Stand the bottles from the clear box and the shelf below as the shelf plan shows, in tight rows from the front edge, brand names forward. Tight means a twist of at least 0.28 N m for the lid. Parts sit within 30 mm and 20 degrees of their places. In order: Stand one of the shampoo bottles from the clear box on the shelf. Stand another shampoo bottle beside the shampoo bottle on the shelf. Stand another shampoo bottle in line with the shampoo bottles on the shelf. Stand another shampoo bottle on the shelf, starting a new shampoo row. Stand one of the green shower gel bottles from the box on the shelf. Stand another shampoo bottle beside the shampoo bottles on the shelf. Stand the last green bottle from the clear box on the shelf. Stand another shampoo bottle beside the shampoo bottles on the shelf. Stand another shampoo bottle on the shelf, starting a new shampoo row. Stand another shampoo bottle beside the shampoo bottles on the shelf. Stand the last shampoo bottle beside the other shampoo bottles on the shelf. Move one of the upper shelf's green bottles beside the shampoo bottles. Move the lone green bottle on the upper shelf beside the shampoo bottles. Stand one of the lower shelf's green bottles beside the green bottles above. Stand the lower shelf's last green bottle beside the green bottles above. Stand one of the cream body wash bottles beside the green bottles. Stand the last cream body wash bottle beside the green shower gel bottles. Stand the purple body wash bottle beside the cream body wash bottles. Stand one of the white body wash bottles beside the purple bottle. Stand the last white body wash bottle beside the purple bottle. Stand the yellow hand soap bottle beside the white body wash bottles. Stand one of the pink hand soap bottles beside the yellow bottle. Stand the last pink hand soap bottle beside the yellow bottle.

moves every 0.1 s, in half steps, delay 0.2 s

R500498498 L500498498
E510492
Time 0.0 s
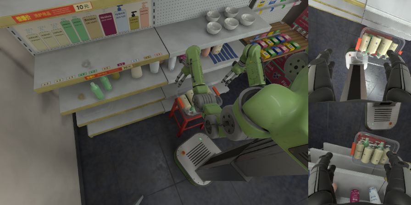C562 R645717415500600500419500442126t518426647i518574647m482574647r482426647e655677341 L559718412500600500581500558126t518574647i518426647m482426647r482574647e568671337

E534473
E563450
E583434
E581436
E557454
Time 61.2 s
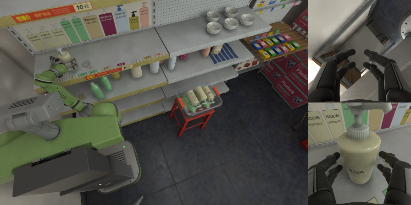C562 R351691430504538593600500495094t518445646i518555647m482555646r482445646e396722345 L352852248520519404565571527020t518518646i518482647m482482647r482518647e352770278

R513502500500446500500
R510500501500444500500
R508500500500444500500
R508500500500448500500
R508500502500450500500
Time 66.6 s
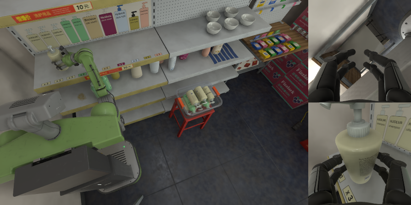C562 R340679420409537520524508597063t518461646i518540646m482541646r482461646e418715362 L353851248520519404565571527020t518518646i518482647m482482647r482518647e352770278

R400500422506504493500
R400502424507504498500
R399502426508500502500
R399506426507496504500
R402510429505492504500
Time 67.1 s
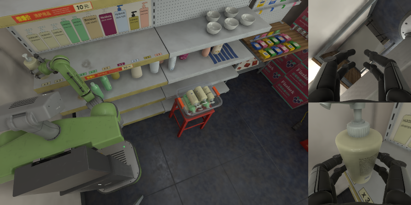C562 R313680400412541522526504596063t518461646i518540646m482541646r482461646e403714353 L352852248520519404565571527020t518518646i518482647m482482647r482518647e352770278

R416514437505488504500
R436512449505488504500
R467506471
R493500489
hold
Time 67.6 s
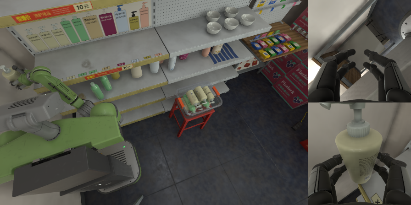C562 R290683384409539517518500598063t518461646i518540646m482541646r482461646e394715347 L352852248520519404565571527020t518518646i518482647m482482647r482518647e352770278

R506496502
B500499500
B501493500
B503481500
B505466500
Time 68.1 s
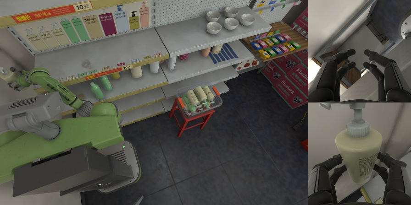C562 R290683384409538517518500598063t518461646i518540646m482541646r482461646e394715347 L353852248520519404565571527020t518518646i518482647m482482647r482518647e353770278

B506453500
B508444500
B509438500
B509437500
B508439500
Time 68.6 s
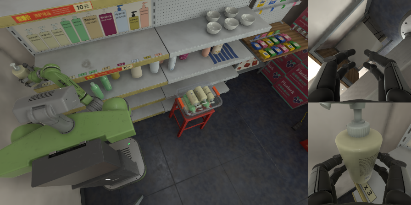C562 R310683395409538517519500598063t518461646i518540646m482541646r482461646e417715359 L372851258520519404565571527020t518518646i518482647m482482647r482518647e374770290

B508445500
B507453500
B505465500
B503479500
hold
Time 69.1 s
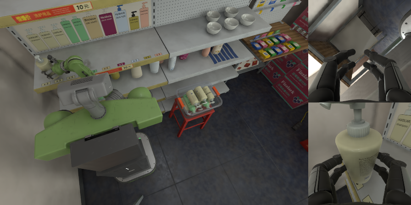C562 R337683409409538517518500598063t518461646i518540646m482541646r482461646e440715371 L398851272520519404565571527020t518518646i518482647m482482647r482518647e399770303

hold
hold
hold
hold
hold
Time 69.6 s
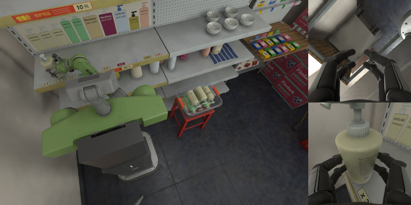C562 R337684409409538517518500598063t518461646i518540646m482541646r482461646e442715372 L400852273520519404566570527020t518518646i518482647m482482647r482518647e400770303

hold
hold
hold
hold
R501504511
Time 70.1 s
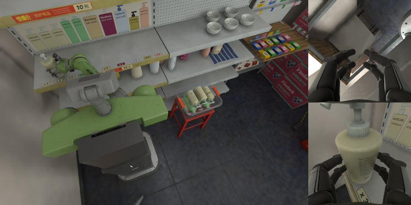C562 R338683410409538517518500598063t518461646i518540646m482541646r482461646e442715372 L401852274520519404565571527020t518518646i518482647m482482647r482518647e400770304

R496512526
R490520539
R487522542500500500500
R488520540
R490512534
